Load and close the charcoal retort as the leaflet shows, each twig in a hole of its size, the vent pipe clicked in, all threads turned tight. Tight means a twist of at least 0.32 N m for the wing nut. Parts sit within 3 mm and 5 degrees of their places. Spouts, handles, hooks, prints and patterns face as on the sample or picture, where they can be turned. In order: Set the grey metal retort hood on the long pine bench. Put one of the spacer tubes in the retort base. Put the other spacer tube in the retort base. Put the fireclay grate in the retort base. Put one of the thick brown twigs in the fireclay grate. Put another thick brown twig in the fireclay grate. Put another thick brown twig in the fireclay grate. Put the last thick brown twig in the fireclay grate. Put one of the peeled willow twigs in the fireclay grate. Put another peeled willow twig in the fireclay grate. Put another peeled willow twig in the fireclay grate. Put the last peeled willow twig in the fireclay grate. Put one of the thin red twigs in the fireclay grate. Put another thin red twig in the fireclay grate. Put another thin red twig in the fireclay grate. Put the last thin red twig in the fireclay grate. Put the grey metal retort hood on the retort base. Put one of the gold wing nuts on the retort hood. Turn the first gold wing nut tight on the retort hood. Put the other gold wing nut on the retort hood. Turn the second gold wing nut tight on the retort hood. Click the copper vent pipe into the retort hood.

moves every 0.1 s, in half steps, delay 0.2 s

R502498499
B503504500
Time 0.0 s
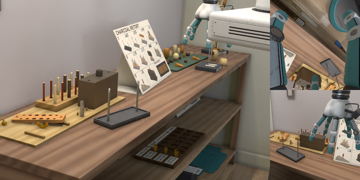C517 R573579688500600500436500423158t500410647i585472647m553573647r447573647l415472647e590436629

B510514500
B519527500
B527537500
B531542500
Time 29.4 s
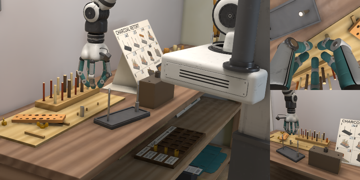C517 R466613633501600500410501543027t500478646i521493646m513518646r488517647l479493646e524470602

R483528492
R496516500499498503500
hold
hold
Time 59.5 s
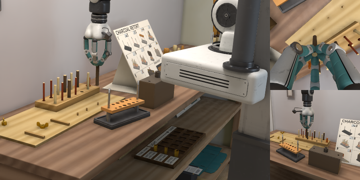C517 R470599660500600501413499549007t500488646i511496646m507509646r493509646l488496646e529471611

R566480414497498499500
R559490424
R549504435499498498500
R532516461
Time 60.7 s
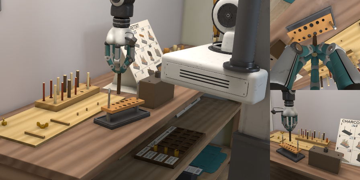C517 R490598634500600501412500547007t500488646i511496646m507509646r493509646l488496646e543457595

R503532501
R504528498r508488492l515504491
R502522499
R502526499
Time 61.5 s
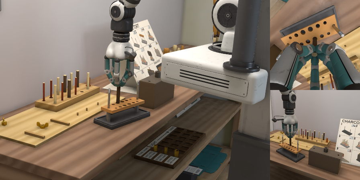C517 R490611634499600500412499547007t500488646i511496646m507509646r493509646l488496646e536462601

R502520499
R503508501
Rm490489491
hold
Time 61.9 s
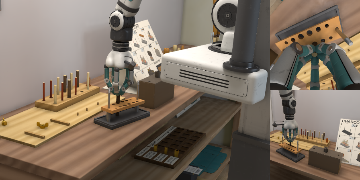C517 R490619634499600500412499547007t500488646i511496646m507509646r493509646l488496646e531467604

hold
Rt500505497i493502496m495494496r504494496l508502496
Rt500499500i499500500m500499500r501500500l501500500
Ri501500500m501500500r500501500l499500500
Rm500501500r500501500
Rt500500499i501500499m500501499r499501499l499500499
Rt500499499m500501499
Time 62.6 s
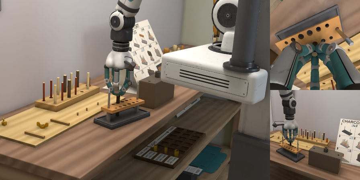C517 R490619634499600500412499547011t500486646i513496647m508510647r492510647l487495647e531467605

Rt500496499i503499499m502503499r498503499l497499499
Rt500496500i503499500r498502500l497499500
Rt500498500m502503500r498503500
Rt500500501m502502501
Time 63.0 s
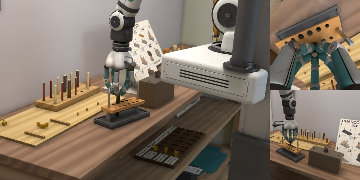C517 R490619634499600500412499547016t500483645i515495646m509512646r491512646l485495646e530467605

R502492499t500500501i501499501
R502482499
R497468504r500501501
R489452510
R469450523t500498500i502500500m501502500r499502501l498499501
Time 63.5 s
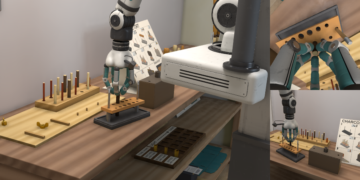C517 R490616634499600500412499547020t500482646i517494647m510514647r490514646l483495646e532465603

R443458540500498500500r499501500
R424468551
R415476555l499500500
R413482558500498500500
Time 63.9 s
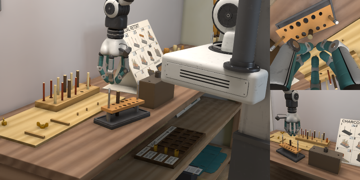C517 R483608639499600500411499546022t500481647i518494647m511515647r489516647l482494647e533464602

R413482558
R414482558500498500500
R414484558
R422492554501498502500
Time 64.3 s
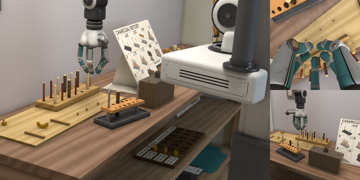C517 R463603651500600500411500545023t500480647i519494647m511516647r489516647l481494647e525472608

R432506547
R453516533
R476520515
R494514505
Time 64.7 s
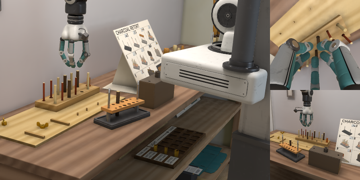C517 R446602663500600500410500544024t500480646i519494647m511516647r489516647l481494647e516484614

hold
hold
R503498501
hold
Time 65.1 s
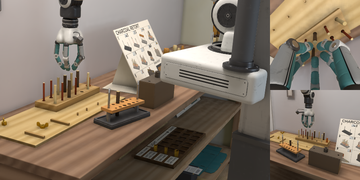C517 R442606665500600500410500544024t500480646i519494647m511516647r489516647l481494647e513489615

R503502501
R503508501
R504522498
R504536498
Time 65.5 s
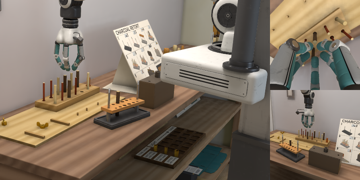C517 R442606665500600500410500544024t500480646i519494647m511516647r489516647l481494647e513489615

R502544499
R503544501
R503536501
R503522501
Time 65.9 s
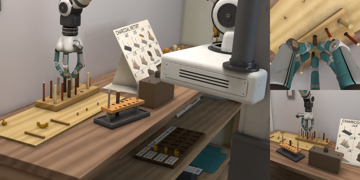C517 R442615665500600500410500544024t500480646i519494647m511516647r489516647l481494647e511493617

R504512498
hold
hold
Rt500502500i498500500m499498500r501498500l502501500
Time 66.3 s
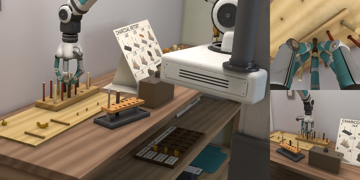C517 R442620665500600500410500544024t500480646i519494647m511516647r489516647l481494647e510496618

R503498501t500505500i495501500m497495500r503496500l505502500
Rr503496500
Rt500505500i495502500m496495500r503495500l505502500
Rt500505500i495502500m496495500r503495500l506502500
Rt500505500i495502500m496495500r503495500l506502500
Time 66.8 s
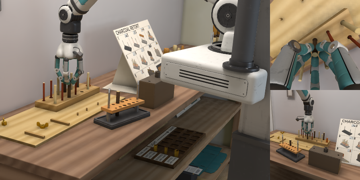C517 R442620665500600500410500544016t500484647i515495647m510513647r490513647l485495647e510496618

Rt500500499i494502499m499499499r501499499l501500499
Rt500503498i495502497m496494496r504495497l506502497
Rt500507496i490503493m492489492r507491493l512504493
Rt500510495i487504491m490486491r510487491l516505491
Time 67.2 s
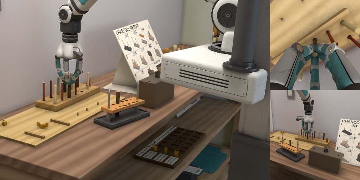C517 R442619665500600500410500544010t500487647i512496648m508511649r492511648l487496648e510496618

Rt500508496i489504493m492489492r508490493l513504492
hold
hold
R503486501
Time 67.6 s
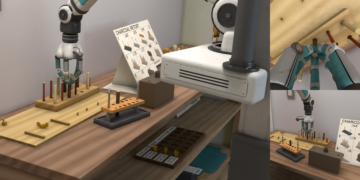C517 R442620665500600500410500544008t500488646i511496647m507509647r493509647l488496647e510496618

R503474501
R503462501
R505456497
R520448491
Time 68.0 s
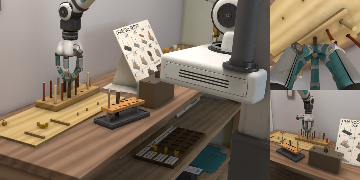C517 R442616665500600500410500544008t500488646i511496647m507509647r493510647l488496647e510494617

R540446481500498500500
R563450470500496500500
R583460459
R593468454497496499500
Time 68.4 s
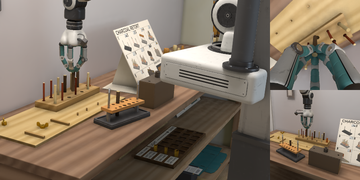C517 R448606662499600500410499543008t500488646i511496647m507509647r493510647l488496647e515486614

R595472453497496499500t500509496i488504493m492488492r507489493l514505492
R593474454499496498500t500510495i486504492m491487491r508488492l515505491
R593474454500496500500t500511494i485505490m490486490r509486490l516506489
R593476454500496500500l517506489
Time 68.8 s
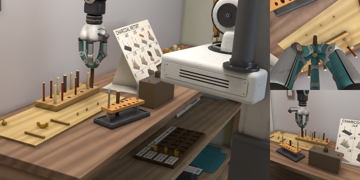C517 R467599652499600500409499541008t500488647i511496647m507509647r493509647l488496647e527470608

R593478454499496498500
R583490459499496498500i485504491
R566506467
R542516481499498498500
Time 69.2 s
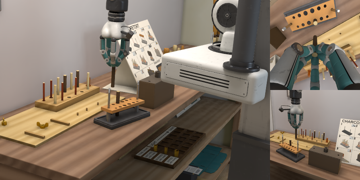C517 R487594642499600500407499538008t500488647i511497647m507509647r493509647l488497647e541459599

R518518492
R505512497
hold
hold
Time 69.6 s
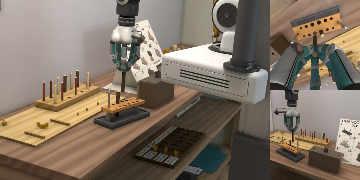C517 R494598638500600500407500537008t500488647i511496647m507509647r493509647l488497647e545457597

hold
R503508501
R503520501
R502530499
R502532499502500499500
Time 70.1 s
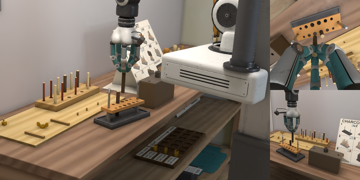C517 R494599638500600500407500537008t500488647i511496647m507509647r493509647l488497647e544457597

R502528499
R502522499501500502500
R504524500
R504532500
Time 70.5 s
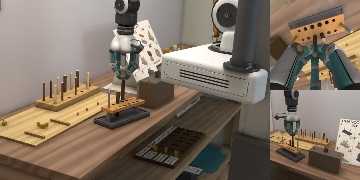C517 R494606638501600500407500537008t500488647i511496647m507509647r493509647l488497647e540460600

R503542501
R501546502
R502536499
R504522498
